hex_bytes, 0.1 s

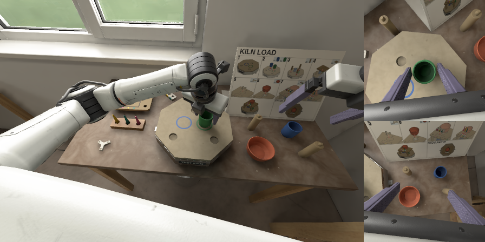R 375 306 259, 10 95 29, 95 0 -31, 128. L 95 411 333, 20 94 28, 82 0 -57, 68. Base. Camera 524, 0 80 60, 100 0 0

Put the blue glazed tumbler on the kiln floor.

8408818E47EC81982D4808027FB77B800800800775800800800
